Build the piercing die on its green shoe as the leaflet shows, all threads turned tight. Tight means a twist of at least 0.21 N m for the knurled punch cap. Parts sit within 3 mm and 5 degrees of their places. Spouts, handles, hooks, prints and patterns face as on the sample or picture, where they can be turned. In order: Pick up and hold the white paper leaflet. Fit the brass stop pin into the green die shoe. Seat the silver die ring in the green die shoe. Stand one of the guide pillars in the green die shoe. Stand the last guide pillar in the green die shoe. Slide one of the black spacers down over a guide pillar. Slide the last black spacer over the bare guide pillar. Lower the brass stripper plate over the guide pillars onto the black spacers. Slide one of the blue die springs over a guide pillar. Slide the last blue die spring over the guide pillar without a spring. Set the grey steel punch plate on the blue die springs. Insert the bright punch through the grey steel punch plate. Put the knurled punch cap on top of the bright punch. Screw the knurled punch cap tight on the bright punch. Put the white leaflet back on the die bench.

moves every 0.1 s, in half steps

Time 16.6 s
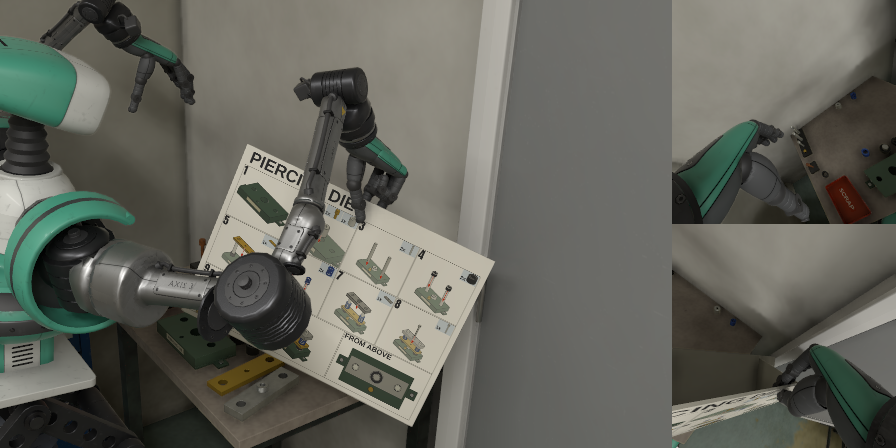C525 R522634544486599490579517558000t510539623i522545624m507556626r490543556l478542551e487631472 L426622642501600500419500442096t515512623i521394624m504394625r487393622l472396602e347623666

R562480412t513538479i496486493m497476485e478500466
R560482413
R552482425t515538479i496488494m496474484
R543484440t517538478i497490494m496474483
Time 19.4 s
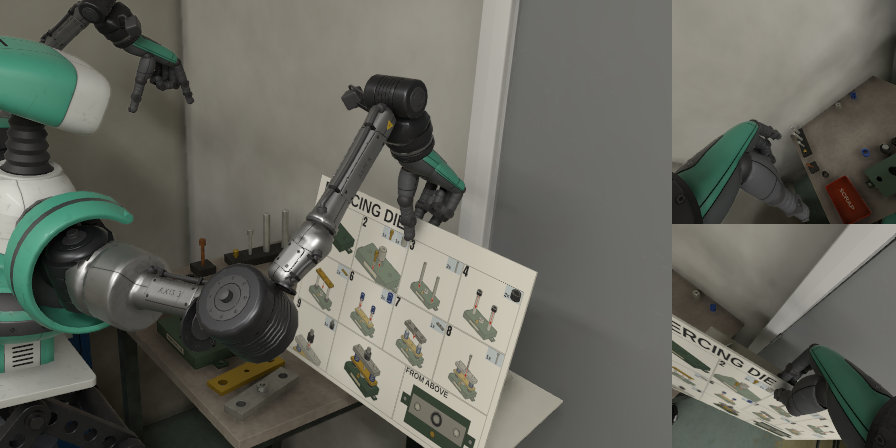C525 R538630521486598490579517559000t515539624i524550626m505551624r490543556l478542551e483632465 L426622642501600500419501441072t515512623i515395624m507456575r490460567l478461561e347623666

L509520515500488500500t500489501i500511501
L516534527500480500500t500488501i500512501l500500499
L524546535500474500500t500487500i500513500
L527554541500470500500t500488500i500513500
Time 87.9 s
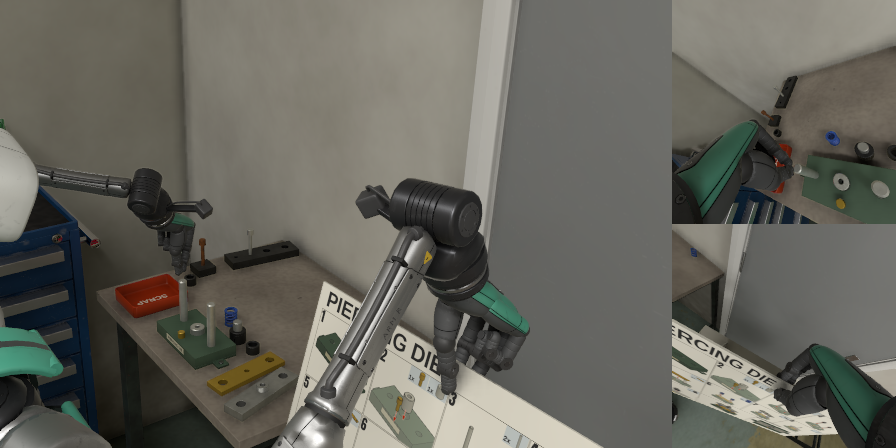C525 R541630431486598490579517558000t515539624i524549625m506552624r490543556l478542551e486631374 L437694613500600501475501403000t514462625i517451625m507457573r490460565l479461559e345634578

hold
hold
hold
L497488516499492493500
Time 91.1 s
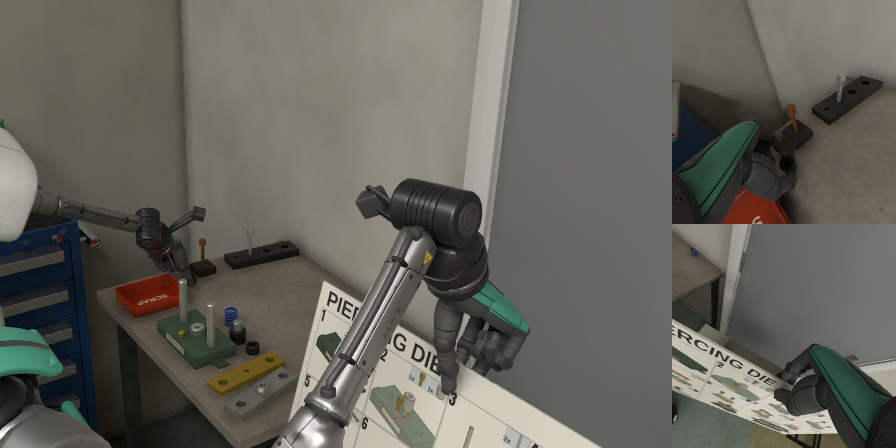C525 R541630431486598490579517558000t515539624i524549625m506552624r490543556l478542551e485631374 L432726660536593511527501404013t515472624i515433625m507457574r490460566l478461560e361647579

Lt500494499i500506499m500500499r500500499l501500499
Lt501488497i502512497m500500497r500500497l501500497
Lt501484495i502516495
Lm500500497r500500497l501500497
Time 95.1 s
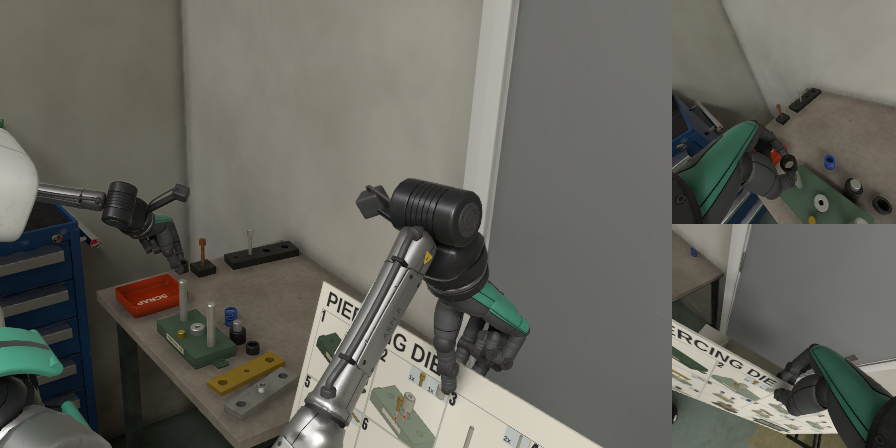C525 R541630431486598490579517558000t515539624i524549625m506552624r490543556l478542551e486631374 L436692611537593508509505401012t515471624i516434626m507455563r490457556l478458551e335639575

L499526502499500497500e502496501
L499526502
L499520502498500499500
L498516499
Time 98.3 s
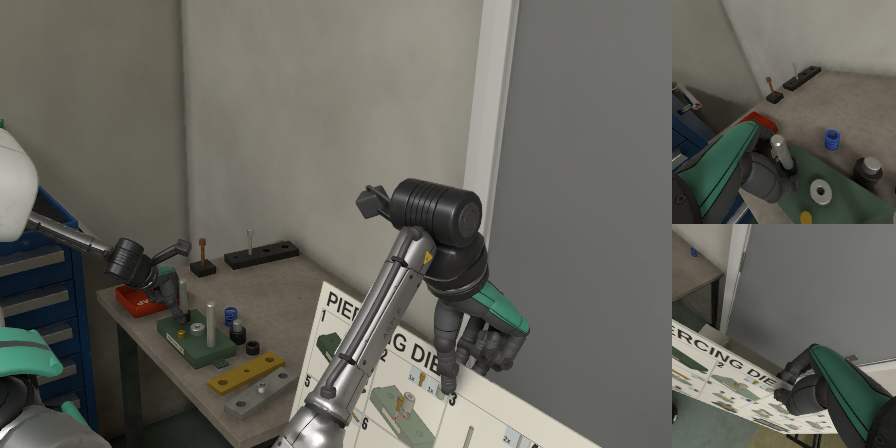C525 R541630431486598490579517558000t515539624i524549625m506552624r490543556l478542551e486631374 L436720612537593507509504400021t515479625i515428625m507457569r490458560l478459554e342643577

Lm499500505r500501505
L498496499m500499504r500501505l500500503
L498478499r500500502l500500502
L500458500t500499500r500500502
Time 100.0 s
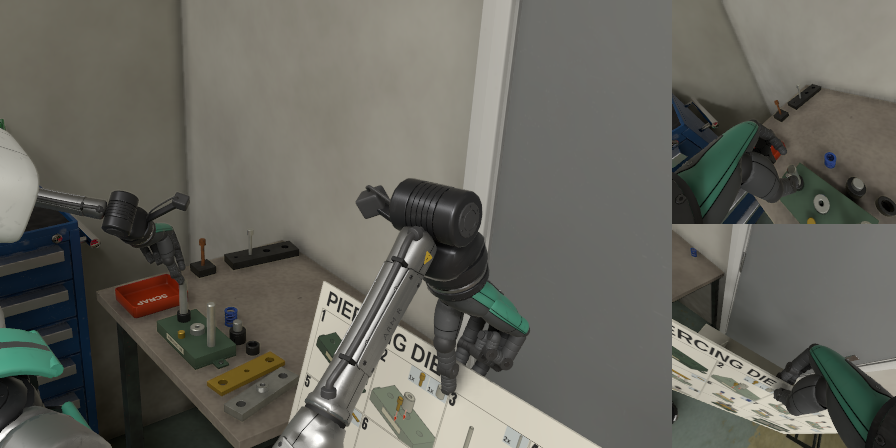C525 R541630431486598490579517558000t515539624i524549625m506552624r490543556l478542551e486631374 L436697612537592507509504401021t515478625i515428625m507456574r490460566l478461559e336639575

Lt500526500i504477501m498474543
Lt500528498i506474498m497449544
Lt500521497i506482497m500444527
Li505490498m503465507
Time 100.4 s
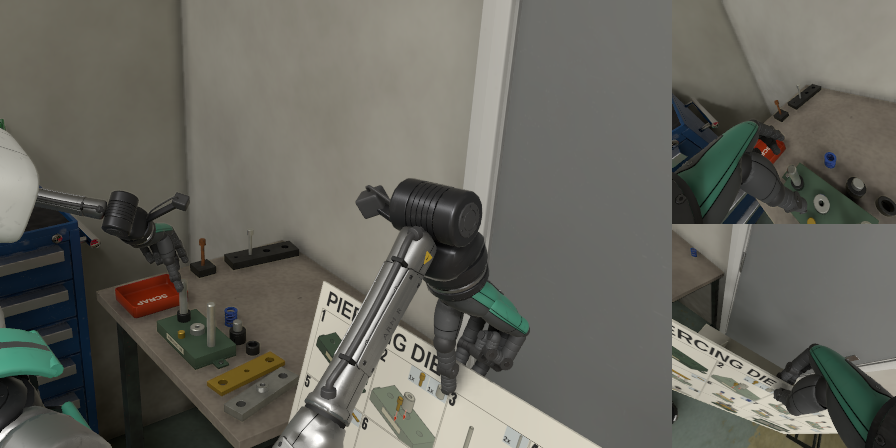C525 R541630431486598490579517558000t515539624i524549625m506552624r490543556l478542551e486631374 L436697612537592507509504401089t515509624i520398625m504411625r490460566l478461559e336639575

Lm503483500
hold
Li501500500
hold
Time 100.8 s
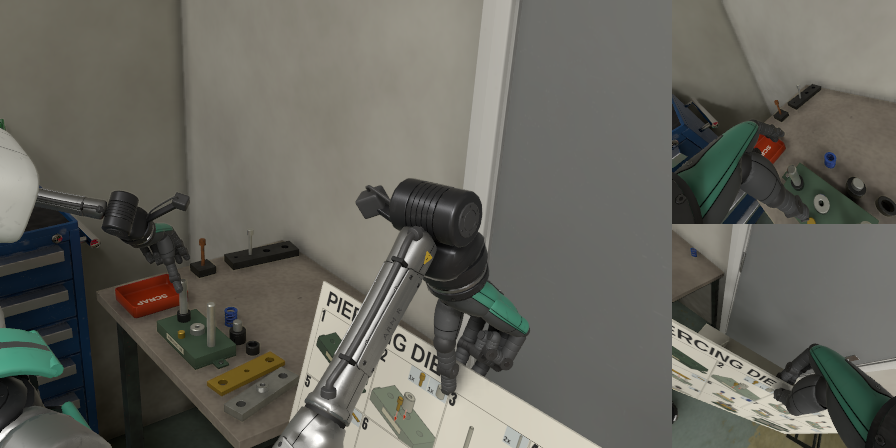C525 R541630431486598490579517558000t515539624i524549625m506552624r490543556l478542551e486631374 L436697612537592507509504401096t515512623i523394624m506394625r490460566l478461559e336639575

hold
hold
L501496498500502500500
L511484494497508505500
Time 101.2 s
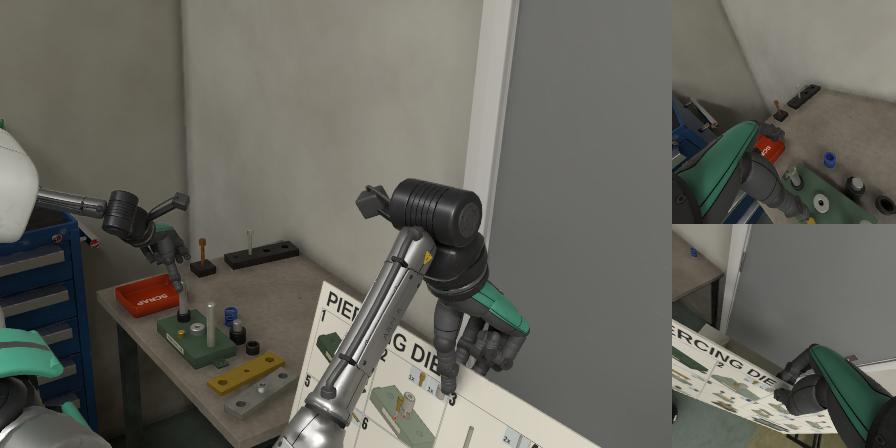C525 R541630431486598490579517558000t515539624i524549625m506552624r490543556l478542551e486631374 L437696612537593507508504400096t515512623i524394624m507394625r490460566l478461559e336639575

L527474488498514510500t500492502i500506501m500502500
L539480483499516513500t500487502i500511501m500508500
L545492479499514511500t500484501i500514501m500512500
L545500479499514511500t500489500i500512500m500512500
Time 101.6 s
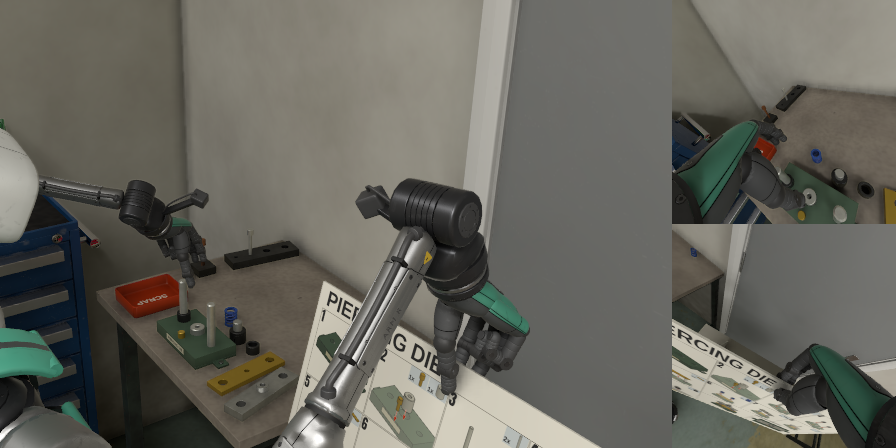C525 R541630431486598490579517558000t515539624i524549625m506552624r490543556l478542551e486631374 L444693608530595502498503400082t515500625i524406626m506402625r490460566l478461559e343636577

L545502479499514511500t500491500i500511500m500512500e550482510
L546502477499514511500t500489500i500511500m500512500e551480508
L548502478500514509500t500487500i500512500m500512500
L548504478500512509500t500490500i500512500m500512500
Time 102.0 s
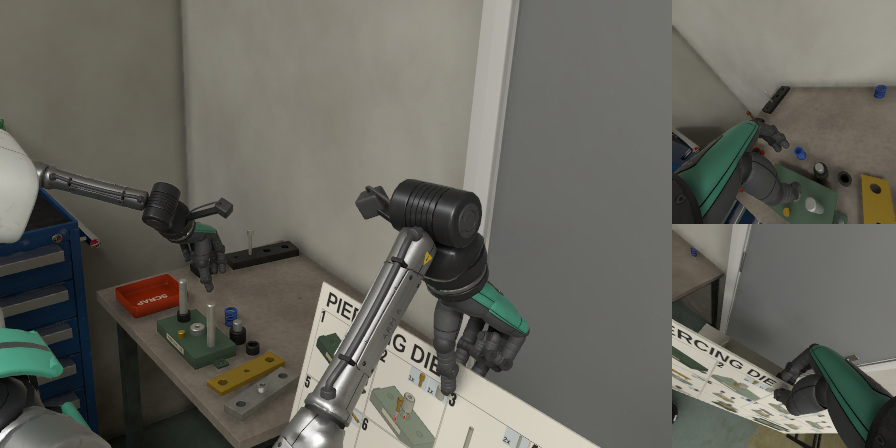C525 R541630431486598490579517558000t515539624i524549625m506552624r490543556l478542551e486631374 L455694603522598499486502401049t515485625i524422626m506419626r490460566l478461559e354633579

L548504476500512509500t500492500i500505500m500511500
L546510477501514512500t500498500i500504500m500505500
L545516479501516512500t500497500m500504500
L545518479501516512500t500497499i500504499m500502499
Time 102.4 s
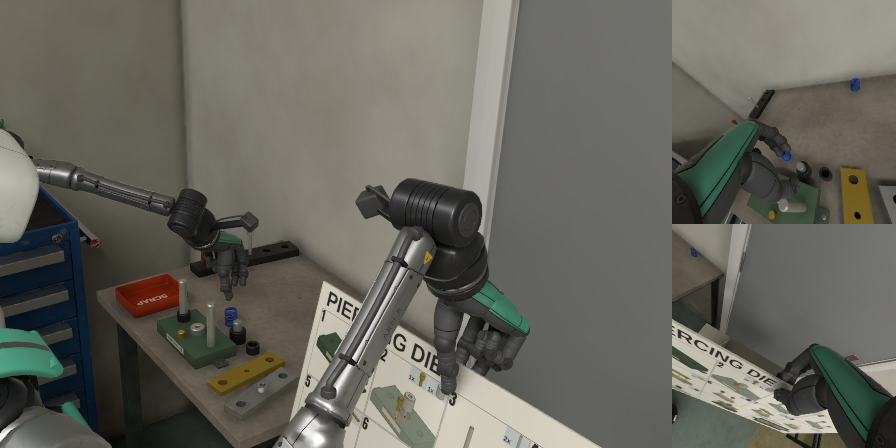C525 R541630431486598490579517558000t515539624i524549625m506552624r490543556l478542551e486631374 L465697598513599498476501403037t515480625i524428626m506427626r490460566l478461559e366632579

L542518480502516510500t500498500i500501500m500502500
L532528484504516511500e545500494
L522538490504514511500e538500493
L517544492504514511500
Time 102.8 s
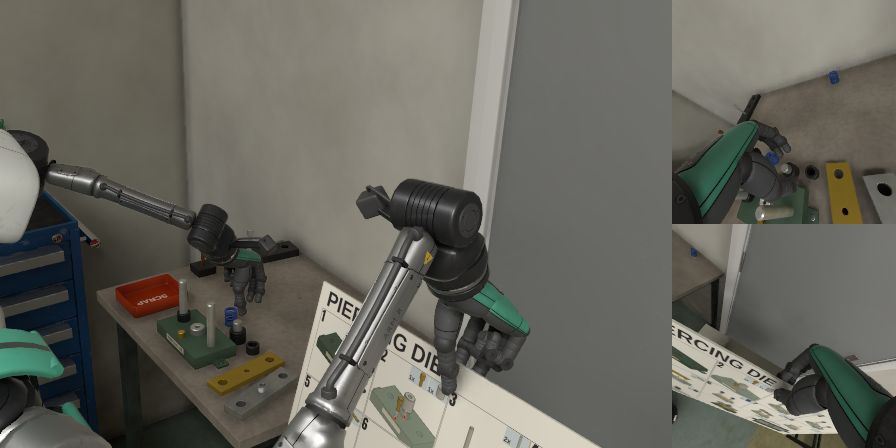C525 R541630431486598490579517558000t515539624i524549625m506552624r490543556l478542551e486631374 L472704595504600500465501406035t515478625i524428626m506428625r490460566l478461559e376632578

L515544491502514510500
L509542495501510507500
L503534499
L497530501
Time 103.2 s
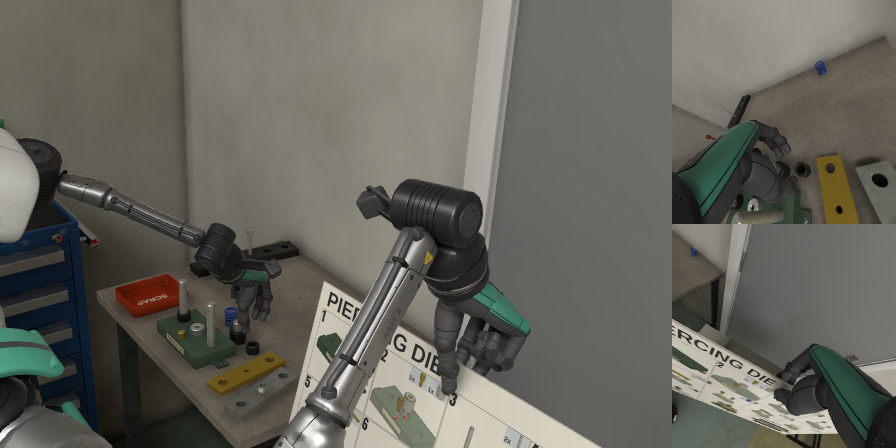C525 R541630431486598490579517558000t515539624i524549625m506552624r490543556l478542551e486631374 L473713594500600500459500409035t515478625i524428626m506429625r490460566l478461559e381635577

L497528501500502500500
L500522500
L500516500
Rt511536480i492478488 L498512499
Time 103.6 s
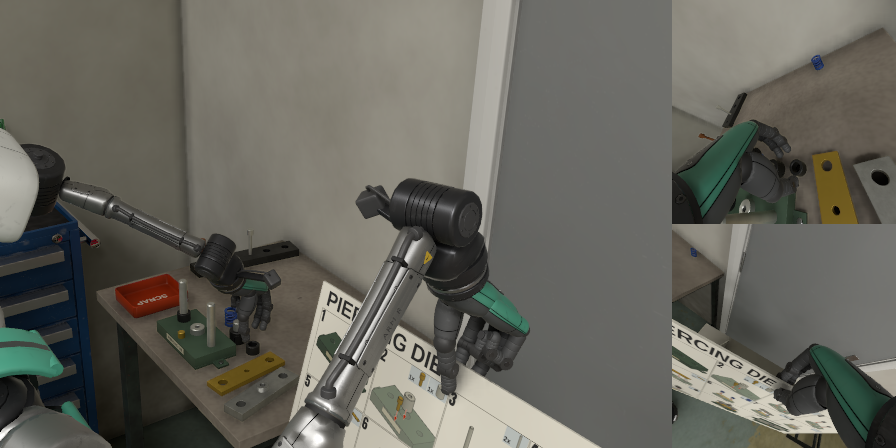C525 R541630431486598490579517558000t515539624i524549625m506552624r490543556l478542551e486631374 L473717594500600500458500409035t515478625i524428626m506429625r490460566l478461559e382638577

L498510499
hold
hold
hold
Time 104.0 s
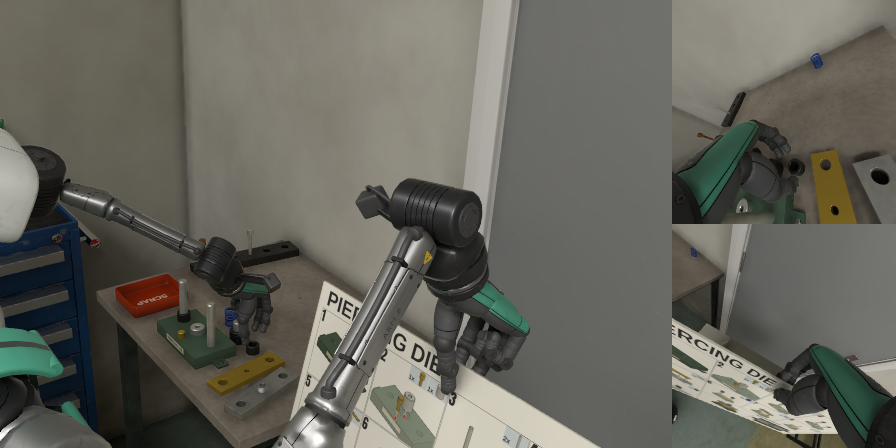C525 R541630431486598490579517558000t516539624i525550625m506552624r490543556l478542551e486631374 L473718594500600500458500409035t515478625i524428626m506429625r490460566l478461559e382638577

hold
hold
L499518502
L500534504501498498500t500496500i500504500m500503500
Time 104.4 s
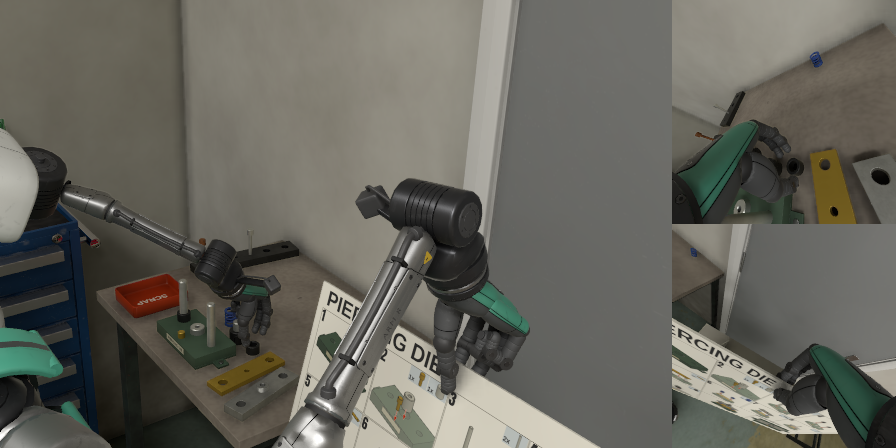C525 R541630431486598490579517558000t516539624i525550625m506552624r490543556l478542551e486631374 L473720594500600500458500409035t515478625i524428626m506429625r490460566l478461559e383639577

L498536504t500494500i500506500m500505500e512510497
L499524502t500494500i500506500m500506500e512504497
L500512500t500494500i500506500m500506500e505504498
Lt500495500i500506500m500506500
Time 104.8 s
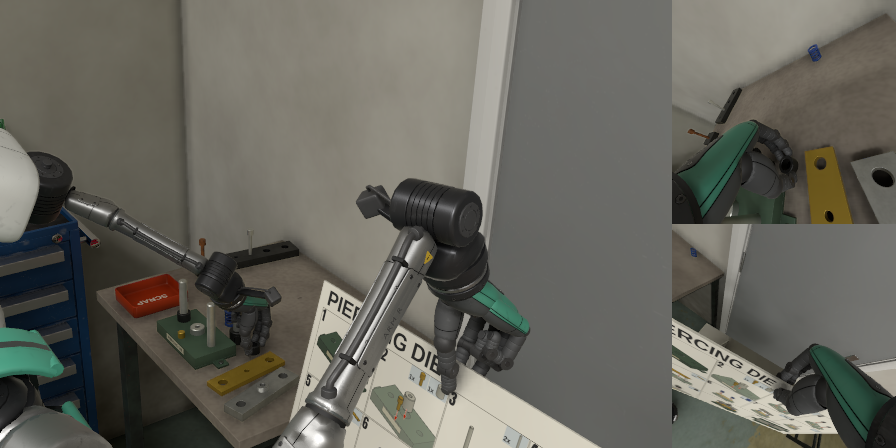C525 R541630431486598490579517558000t516539624i525549625m506552624r490543556l478542551e486631374 L473726594500600501459501409022t515472625i524436626m506435626r490460566l478461559e384641576

Lt500500499i500506500m500500499
Lt500495498i499502499m500502499
Lt501487496i499504498m500505498r500500498l501500498
Lt501484496i499504498m500506498r500500497
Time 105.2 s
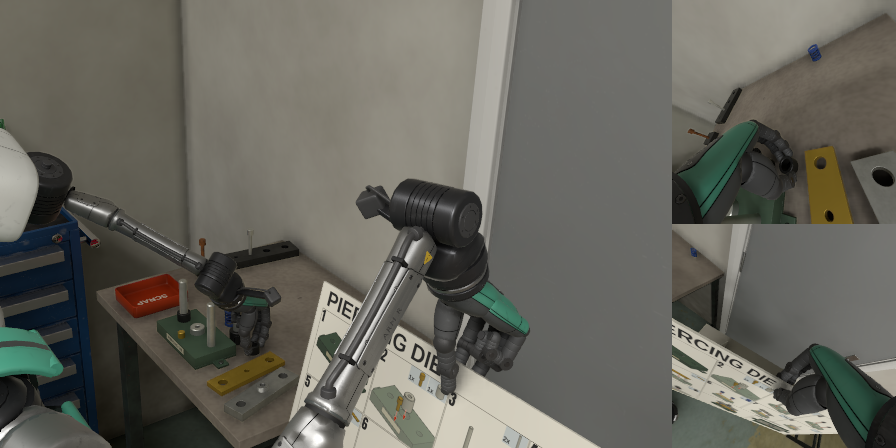C525 R541630431486598490579517558000t516539624i525549625m506552624r490543556l478542551e486631374 L473726594500600501459501409020t515471624i524437625m506436625r490460565l479461558e384641576

Lt501486497i499506498l501499497
Lr500500497
Lm499507498r500500497l501500498
Lr500500497l500500498
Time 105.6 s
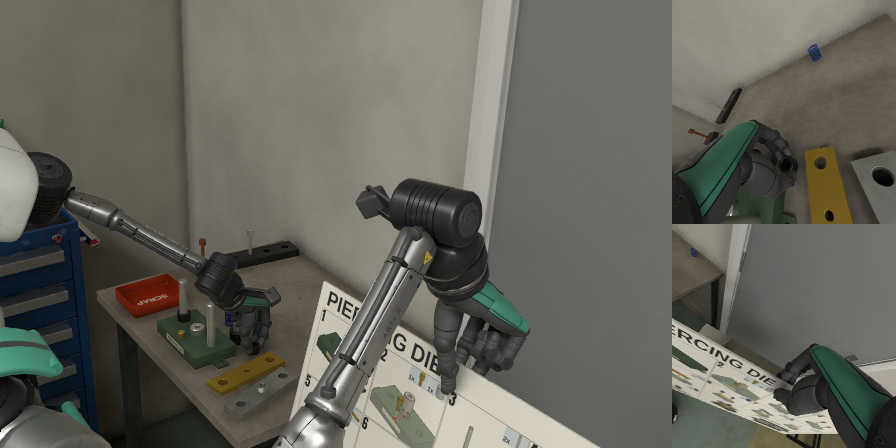C525 R541630431486598490579517558000t516539624i525549625m506552624r490543556l478542551e486631374 L473726594500600501459501409019t515471624i524437625m506436625r490460562l479460555e384641576

hold
Lt501486496m500507497r500500497l500500498
L498494499i499507498l500499498
L498476499500502500500t501485496r500499497l500499498
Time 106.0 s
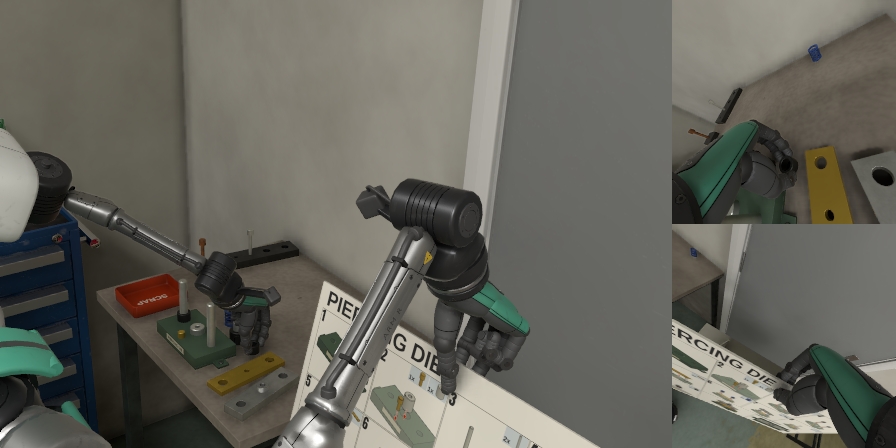C525 R541630431486598490579517558000t516539624i525549625m506552624r490543556l478542551e486631374 L473725594500600501459501409019t515471624i524437625m506436625r490460559l479459553e384641576

L496452500500504500500l500499498
L490426498500506500500
L480408495501510503500t502484495m500508497r500499499l500499499
L469402490501512503500i499508498e448454507
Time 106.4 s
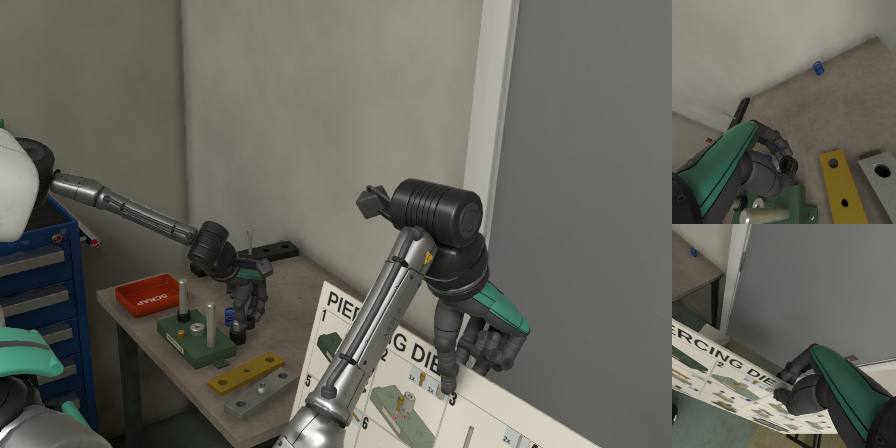C525 R541630431486598490579517558000t516539624i525549625m506552624r490543556l478542551e486631374 L470708594499600501454501411019t515470624i524437625m506436625r490459557l478458551e378635578

L458404487500510500500t502483494r499499499
L445412486499510502500i498509497m500509496r499499499
L440422486499510502500t501483495i498509497
L445448486499510502500
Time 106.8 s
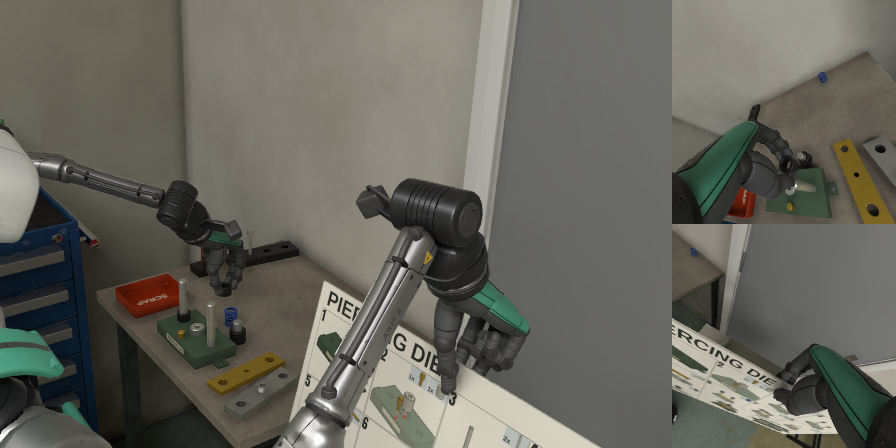C525 R541630431486598490579517559000t516539624i525550625m506552624r490543556l478542551e486631374 L459691591499600502447501415019t515471624i524437625m506436625r490458556l478458551e363629579

L455474488499510502500
L475500493
L492516498499504502500
hold
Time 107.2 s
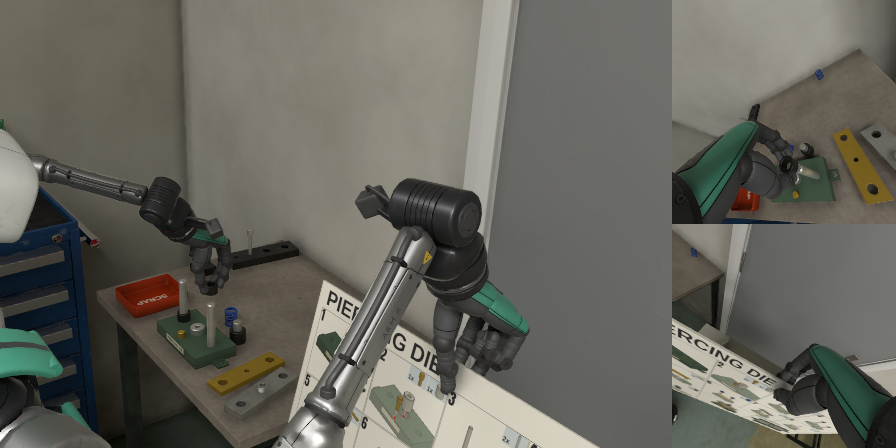C525 R541630431486598490579517558000t516539624i525549625m506552624r490543556l478542551e486631374 L455691590498600502443500417019t515471624i524437625m506436625r490458556l478458551e356630579

L500504500500500500500
hold
hold
hold
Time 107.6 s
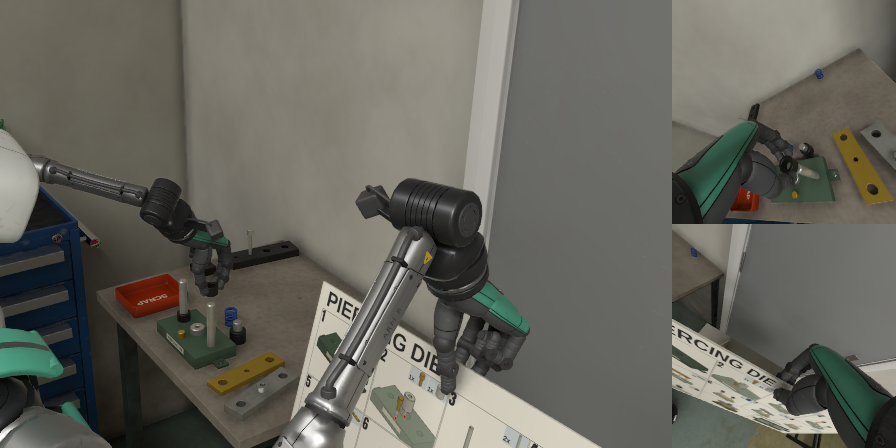C525 R541630431486598490579517558000t516539624i525550625m506552624r490543556l478542551e486631374 L455691589498600502444501417019t515471624i524437625m506436625r490458556l478458551e356630579

hold
hold
L498514504498500499500
L497526503496500498500e499502502
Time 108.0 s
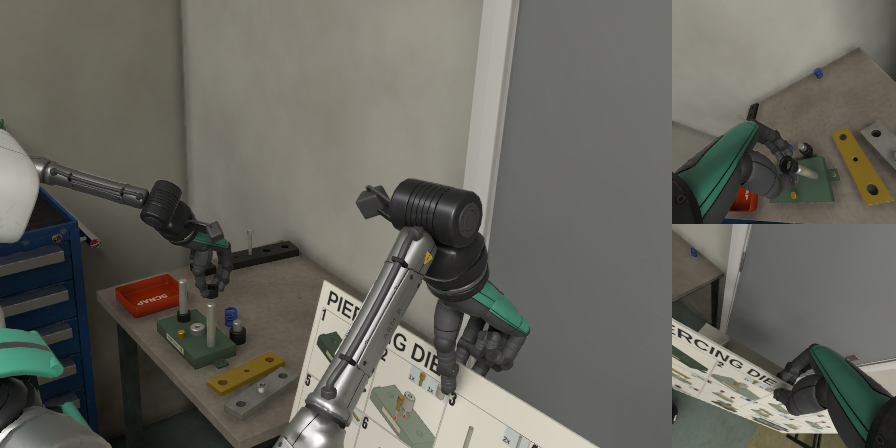C525 R541630431486598490579517558000t516539624i525549625m506552624r490543556l478542551e486631374 L455694590499600501444500417019t515471624i524437625m506436625r490458556l478458551e356630579

L497528503496500498500
L499520502
L497516501
L498512499
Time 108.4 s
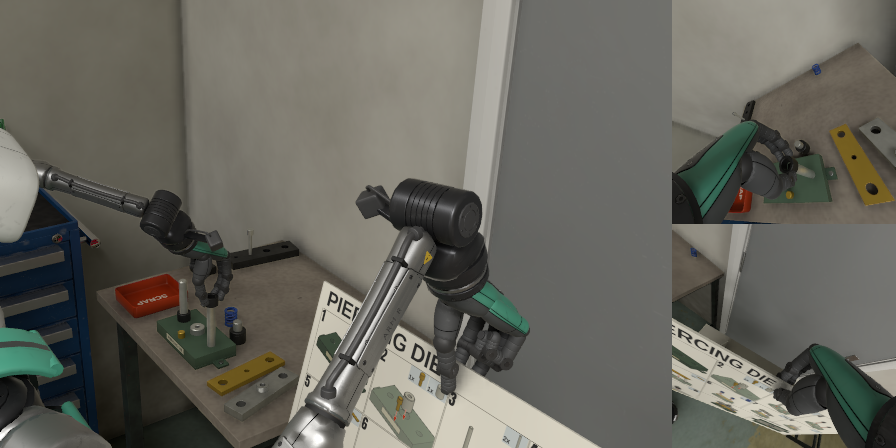C525 R541630431486598490579517558000t516539624i525549625m506552624r490543556l478542551e486631374 L454698590499600500444499417019t515471624i524438625m506436625r490458556l478458551e356631579

L498506499
hold
hold
L498518499
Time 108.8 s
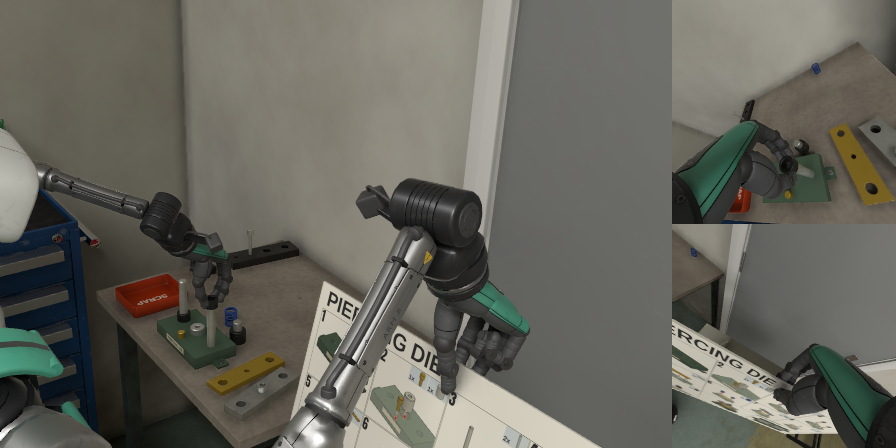C525 R541630431486598490579517558000t516539624i525550625m506552624r490543556l478542551e486631374 L454699590499600500444499417019t515471624i524438625m506436625r490458556l478458551e356632579

L497536501
L497546501
L499548502
L497552501
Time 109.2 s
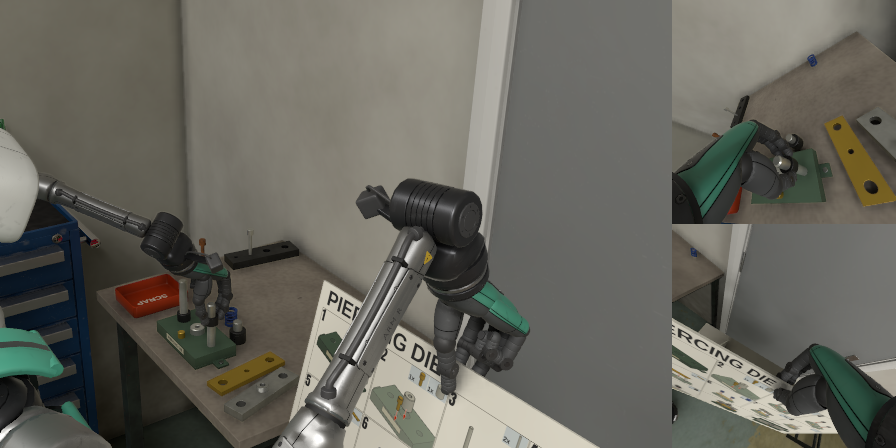C525 R541630431486598490579517558000t516539624i525549625m506552624r490543556l478542551e486631374 L454709590499600499443499418019t515471624i524438625m506437625r490458556l478458551e358634579

L497550501e513510501
L499544502
L499536502
L497524501
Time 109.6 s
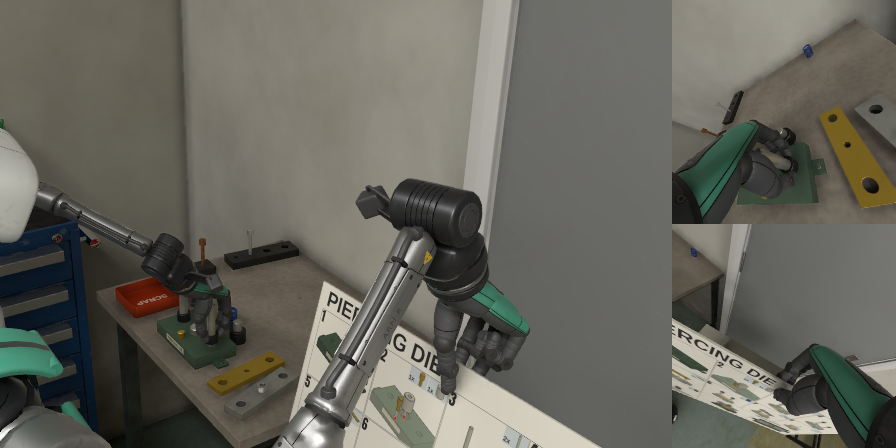C525 R541630431486598490579517558000t516539624i525550625m506552624r490543556l478542551e486631374 L454718590499600499443499418019t515471624i524438625m506437625r490458556l478458551e360637580

Rt509537480m499487493 L497514501
L499506502501500498500
Rm500489494
Rt511537479m504493497
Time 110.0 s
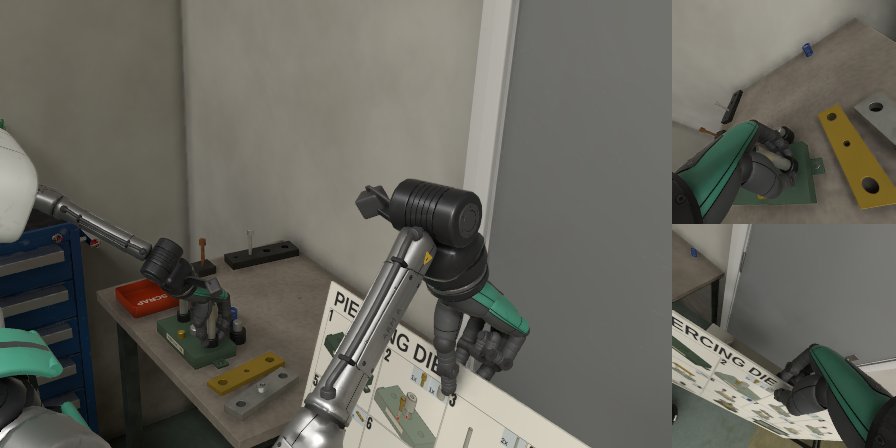C525 R541630430486598490579517559000t515539624i525550625m502551624r490543556l478542551e486631374 L454720590500600500443500418019t515471624i524438625m506437625r490458556l478458551e361638580

hold
Ri491477488m502491496 Lt500487497i499505499m500506498
Rt509536480m500488493 Lt500495499i500502499m500502499
Ri491477488m499486492 Lt500501500i500499500m500499500
